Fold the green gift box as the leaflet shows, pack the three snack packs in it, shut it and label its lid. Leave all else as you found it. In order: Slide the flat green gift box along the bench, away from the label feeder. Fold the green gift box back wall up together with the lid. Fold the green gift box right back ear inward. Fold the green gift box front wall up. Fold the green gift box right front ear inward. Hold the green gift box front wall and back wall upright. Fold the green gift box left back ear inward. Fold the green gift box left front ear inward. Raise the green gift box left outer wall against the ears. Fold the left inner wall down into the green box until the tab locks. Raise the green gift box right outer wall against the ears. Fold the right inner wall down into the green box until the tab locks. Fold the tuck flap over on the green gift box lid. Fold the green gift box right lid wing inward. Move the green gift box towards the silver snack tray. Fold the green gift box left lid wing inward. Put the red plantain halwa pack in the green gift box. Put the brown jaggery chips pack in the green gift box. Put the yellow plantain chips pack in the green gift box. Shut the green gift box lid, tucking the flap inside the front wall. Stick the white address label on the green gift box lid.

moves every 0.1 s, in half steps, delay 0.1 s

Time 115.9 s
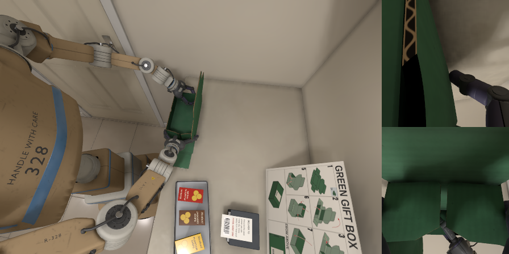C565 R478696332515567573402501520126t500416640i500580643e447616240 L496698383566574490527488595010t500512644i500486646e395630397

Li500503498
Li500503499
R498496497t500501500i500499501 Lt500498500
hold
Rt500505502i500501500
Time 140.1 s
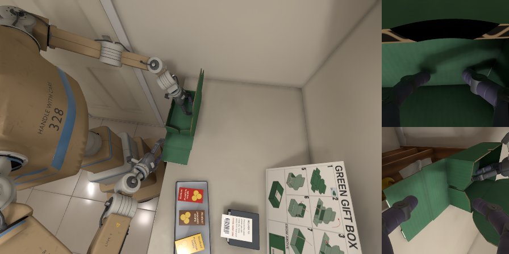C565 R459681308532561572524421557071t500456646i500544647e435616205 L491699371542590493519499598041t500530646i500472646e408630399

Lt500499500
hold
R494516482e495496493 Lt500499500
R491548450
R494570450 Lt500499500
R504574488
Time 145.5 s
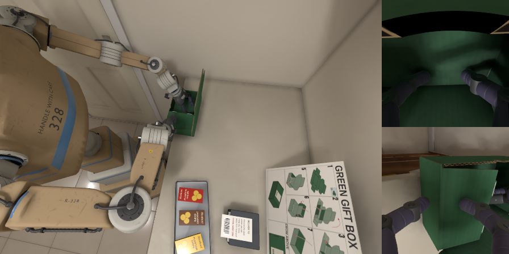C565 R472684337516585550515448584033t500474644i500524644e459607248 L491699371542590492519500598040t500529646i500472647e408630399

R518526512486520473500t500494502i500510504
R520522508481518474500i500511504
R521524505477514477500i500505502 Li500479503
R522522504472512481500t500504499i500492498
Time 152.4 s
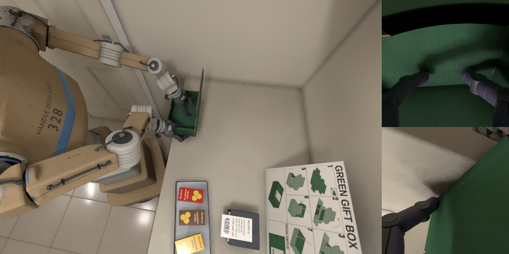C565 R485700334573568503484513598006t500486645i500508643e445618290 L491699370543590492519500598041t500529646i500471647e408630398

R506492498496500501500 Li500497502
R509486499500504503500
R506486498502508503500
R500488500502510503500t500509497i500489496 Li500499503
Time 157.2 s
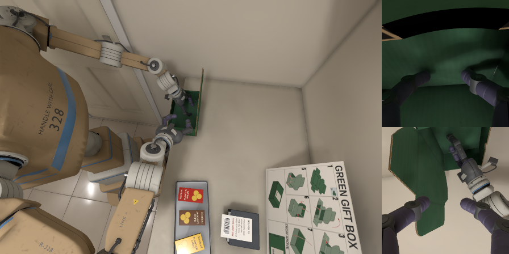C565 R483646327527555579407494536039t500472646i500527646e451602218 L491699369543590492519500598039t500529646i500473647e408630398

R519474499512480465500e490504485
R520476498512482465500 Li500502501
R526478499511482467500
R532486500511482467500 Lt500501501i500501501
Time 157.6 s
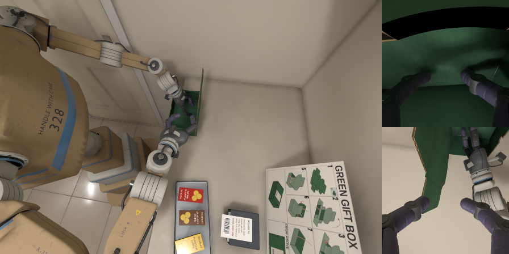C565 R488640326527542587404515522039t500472646i500527646e449603214 L491699369543590491519500598038t500528645i500473647e408630398

R542496507511484470500
R546504514507488475500
R531504512505494487500
R510500507502498496500 Li500501501
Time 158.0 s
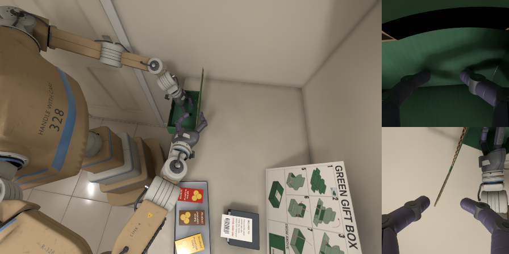C565 R497639328523530592407534512039t500472646i500527646e450606217 L491699369543590492519500598038t500527646i500473646e408630398

R498498501 Lt500502501
hold
R499498506499500498500t500501500 Lt500503501
R501498529498500494500t500507498i500491498
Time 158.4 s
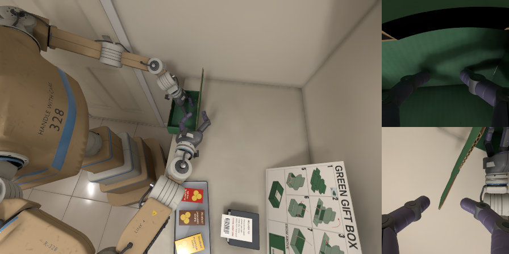C565 R498639328523529593407535512039t500472646i500527646e450606218 L491699370543590492519500598038t500527646i500472646e408630398

R503498549499500488500t500505500i500496500
R504498554500500486500t500501500i500499500 Lt500504500
R500498544498500484500t500509498i500487497 Li500501501
R500498527497502485500t500503500i500497501
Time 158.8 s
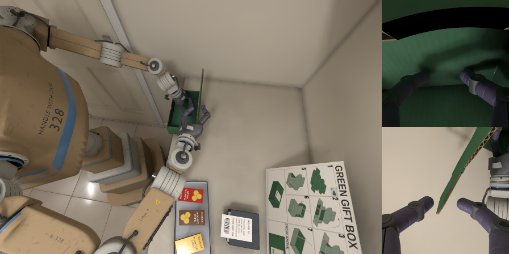C565 R500639336524528593410542511030t500476646i500523646e453608224 L491699370543590492519500598038t500527646i500472646e408630398

R498498514497500485500t500508498i500489497 Lt500503501
R496496505498500484500t500501502i500501502
R495498503498500484500t500506498i500490497
R496498501497500485500t500501501i500500502
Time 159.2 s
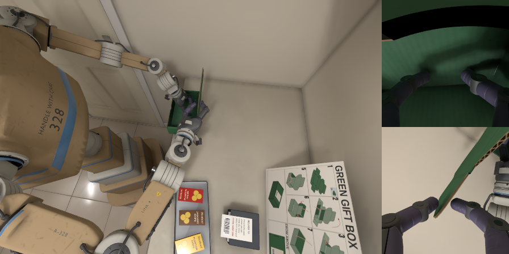C565 R500639339528526592415552511014t500484645i500514645e454609226 L491699369543590492519500598039t500528646i500472646e408630398

R496498501498500487500t500507498i500490497
R497498502499500491500t500517492i500477488 Li500500502
Rt500498502i500504502
Ri500508503
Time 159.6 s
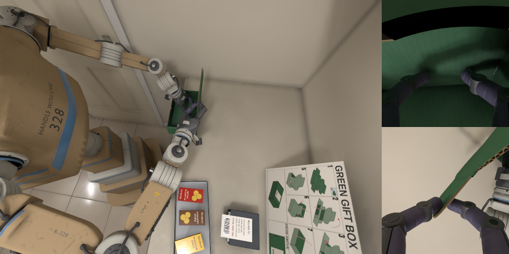C565 R499639339530525592420560510002t500489644i500508644e453610226 L491699369543590492519500598039t500528646i500472646e408630398

Rt500500501i500499500
Rt500517492i500476488
Rt500528483i500460473
Rt500529481i500460470
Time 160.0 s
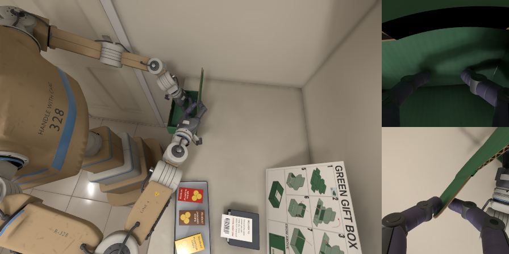C565 R499639340530525592421560510002t500489645i500508644e453610226 L491699369543590492519500598039t500528646i500472646e408630398

R497496500500502497500 Lt500503501
R494496499499502481500
R491498501497500468500t500527483
R488498501495500459500e496508498
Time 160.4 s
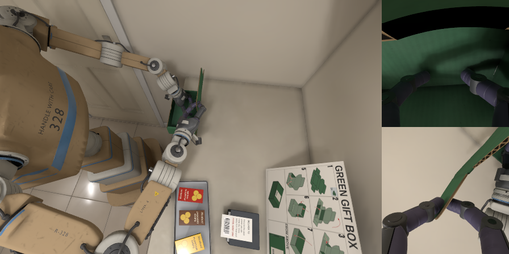C565 R499639340530525592421561510000t500491644i500507644e453610226 L491699370543590492519500598039t500528646i500472646e408630398

R484498502496502456500e496508498
R484500502496502456500e493514497
R484502502496502456500e491522501 Li500499502
R484504502494502457500
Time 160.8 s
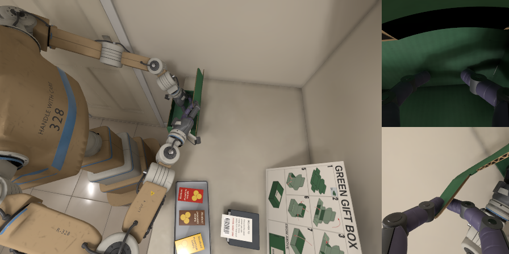C565 R496640340537518591444583506000t500491644i500508644e452612225 L491699370543590492519500598039t500528646i500472646e408630398

R482504503496502456500
R482506503496502456500
R484508502496502456500
R484512502496500456500
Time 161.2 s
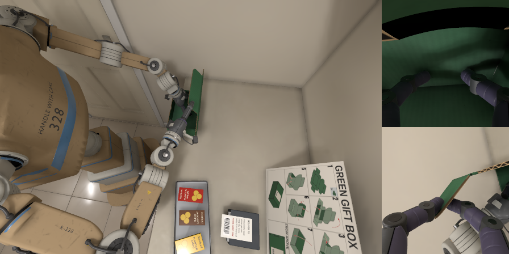C565 R493642340541510591470595503000t500491644i500508644e450617226 L491699370543590492519500598039t500528646i500472647e408630398

R487514502496500456500
R487516502496500456500
R488518501496502456500
R488520501496502456500
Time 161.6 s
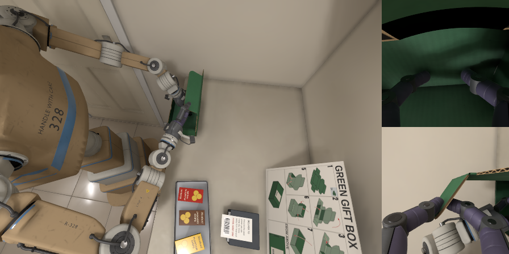C565 R490645341542501591499600500000t500491644i500507644e448622228 L491699370543590492519500598039t500528646i500472647e408630398

R491522501495500459500
R496526501495500459500
R499528498494500457500
R502530499494500457500
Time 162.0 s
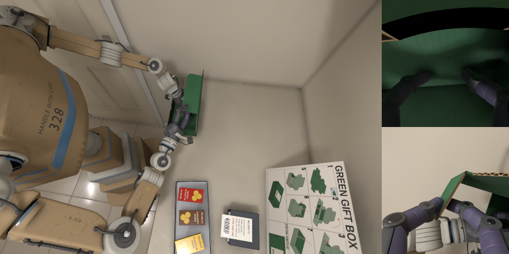C565 R489649341541491591529596496000t500491644i500506644e446628231 L491699370543590492519500598039t500529646i500472647e408630398

R503528498497500461500
R502520499498500477500
R499508498t500525485i500466475
R497500500500500514500t500520489i500473482 Lt500502501i500498501
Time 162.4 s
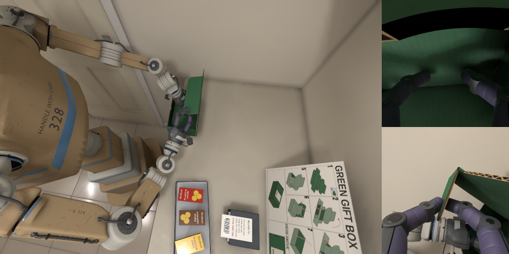C565 R490654341538483591552585494000t500491644i500504643e444632237 L491699370543590492519500598039t500528646i500472647e408630398

R497498500502500530500t500513494i500482490
R494496499505500538500t500505498i500493497
R496494501503500539500t500499500i500501500 Lt500503501
R496492501505500541500t500497500i500503500
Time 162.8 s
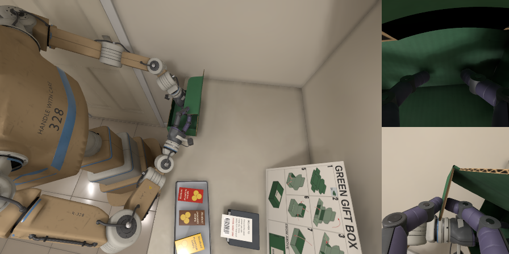C565 R490653341540488591537593496000t500490645i500505644e444631234 L491699370543590492519499598039t500528646i500472646e408630398

R496490501505500538500t500501499i500501500e510482486
R494490502505500538500t500501499i500502500 Li500499502
R495490503503500539500t500497499i500508501
R497488502505500541500t500492500i500512502
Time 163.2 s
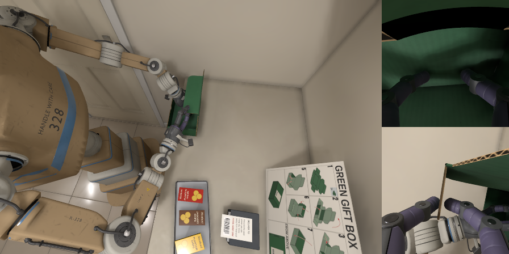C565 R489652341543497590510600499004t500485645i500506644e446628231 L491699370543590493519499598039t500528646i500472646e408630398

R497488502505498541500t500493500
R497488502505498538500t500490500i500511502
R497486502505500538500t500491500i500510501 Lt500503500
R496486498505500541500t500492500
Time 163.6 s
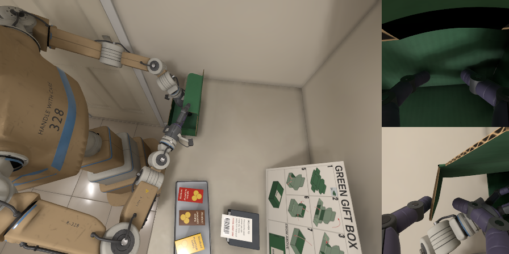C565 R489650341542506591480598503027t500475646i500518646e447624228 L491699370543590492519499598039t500528646i500472646e408630398

R497484492503500539500t500494500i500506500
R497482485503500539500t500501500
R494482475503500539500t500505500
R491484460505498538500
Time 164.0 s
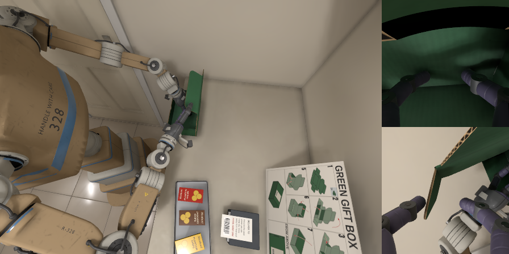C565 R489648339539515591452588506043t500467646i500527646e448620224 L491699370543590492519500598040t500529646i500472646e408630398

R488486445506498540500
R487488440506500540500
R488490445503500539500 Lt500502501
R493494459498506538500
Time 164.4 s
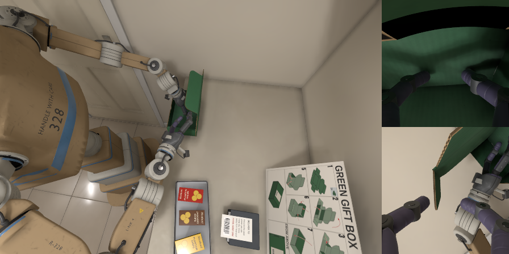C565 R487646328534522591429570510039t500471646i500528646e445613213 L491699370543590492519500598040t500529646i500472646e408630398

R498498470491510536500 Lt500501501
R505500477488512535500e506464491
R512500479488514535500
R518504480487514534500
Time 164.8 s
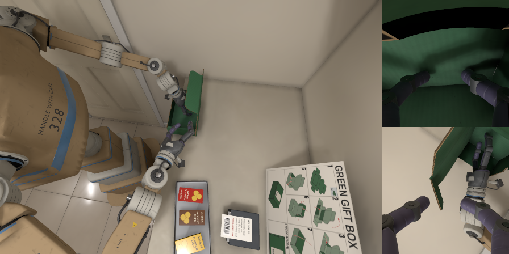C565 R486646320532535588414549512039t500472646i500528646e443606208 L491699370543590492519500598040t500529646i500472647e408630398

R518506480486514535500
R519510482487514536500
R521512485488514535500 Lt500501500
R519514489488514535500
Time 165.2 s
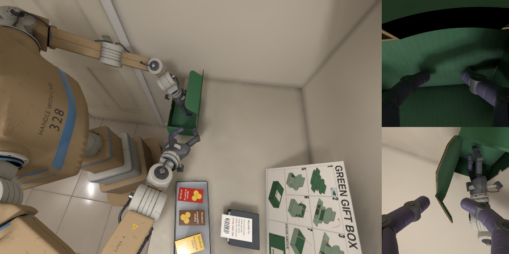C565 R491648315530550581405527519039t500472646i500528646e446601209 L491699370543590492519500598040t500529646i500472647e408630398

R517516490487514536500
R513520494486514535500
R509528499487514534500
R503556508492510523500
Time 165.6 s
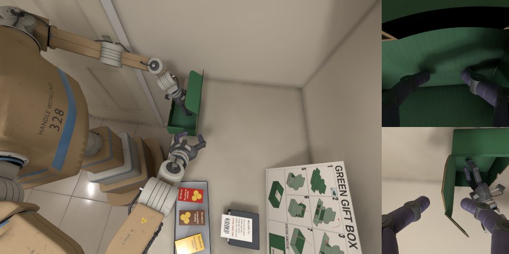C565 R495653312523564573404503527039t500472646i500528646e450598214 L491699370543590492519500598040t500529646i500472647e408630398

R500574514495504511500
R496556512
hold
R497500502
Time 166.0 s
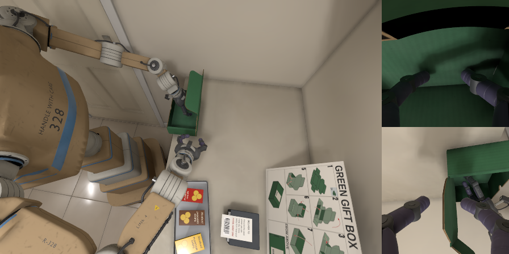C565 R495665314518569570405493531039t500472646i500528646e453602220 L491699370543590492519500598040t500529646i500472647e408630398

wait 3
R500496503
hold
R498496504
hold
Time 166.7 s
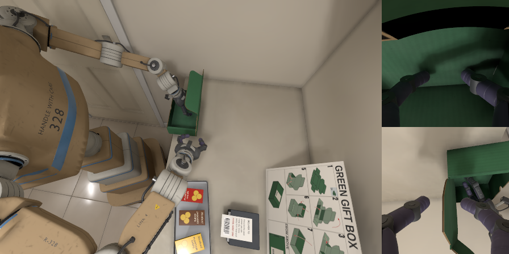C565 R495665314519569570405494532039t500472646i500528646e453603220 L491699370543590492519500598040t500529646i500472647e408630398

hold
hold
R495508528500502500500
R491518553500504503500e516514543
R476512552500516507500e510512532
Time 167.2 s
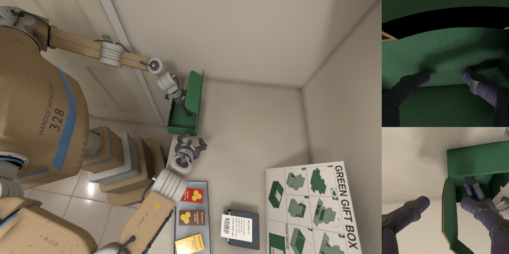C565 R495666316519569570405494532039t500472646i500528646e453603222 L491699370543590492519500598040t500529646i500472646e408630398

R460500533504528512500e500512507
R459494522508534514500 Li500500502
R467492519508534514500
R475492520506532515500t500501500
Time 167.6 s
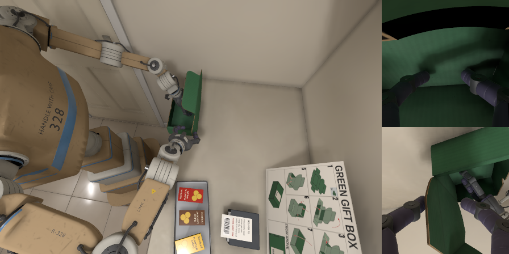C565 R489668324525569568413485548040t500471646i500528646e454606226 L491699370543590492519500598040t500529646i500472646e408630398

R476492522506534515500t500502500
R477494523508534514500t500504500 Lt500500501
R480492527508534514500
R485492530508534514500t500506499
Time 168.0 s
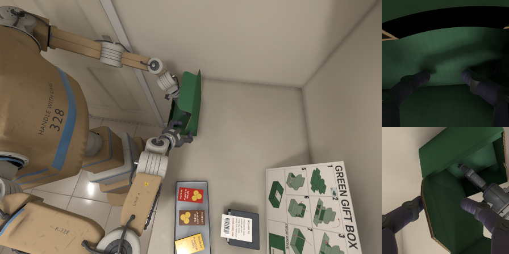C565 R485667328534569563430474566043t500468647i500528646e454609229 L491699370543590492519500598040t500529646i500472647e408630398

R486494532508534514500 Lt500500499
R489494533510534515500t500506499 Lt500500499
R492492533511534512500
R494494533511534512500t500506499
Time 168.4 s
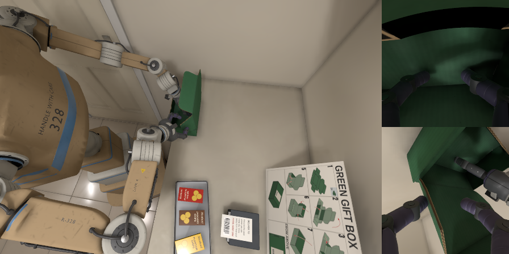C565 R483666333542569558452463579041t500470646i500528646e456612236 L491699370543590492519500598040t500528646i500472647e408630398

R497494534509534513500e508504553
R501494536511534512500
R506494540511534512500
R514496544510530510500
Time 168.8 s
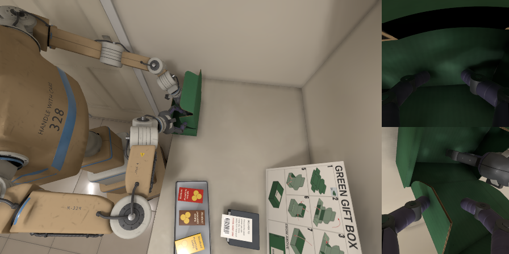C565 R483665340550569552476453585039t500472646i500528646e457614247 L491699370543590492519500598039t500528646i500472647e408630398

R522496548509524509500t500503499
R531498547503514505500 Lt500500501i500499501
R537498542
R541498530t500501500
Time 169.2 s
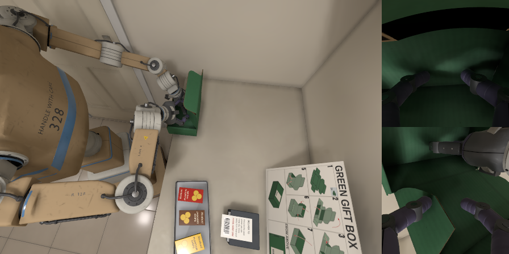C565 R488665349554570547494447585037t500474646i500528646e456615260 L491699370543590491519500598039t500528646i500472647e408630398

R537496518t500499500
R525496507
R503496500 Li500501502
R468498486t500499500 Lt500502501
